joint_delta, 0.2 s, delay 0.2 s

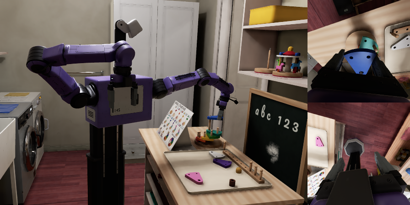R joints 151 47 61 114 -10 -114 95, 386 -175 1259, 0 0 -100, 0 -100 0, 94. L joints 131 62 -80 53 60 -87 145, 77 808 1005, -13 -11 -99, 64 -77 0, 82. Torso joints 830. Base. Camera 1365 -740 1505, -79 58 -21, 59 81 3

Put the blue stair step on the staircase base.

R500500500500500500500500 L493509514501497518491490 B500500500
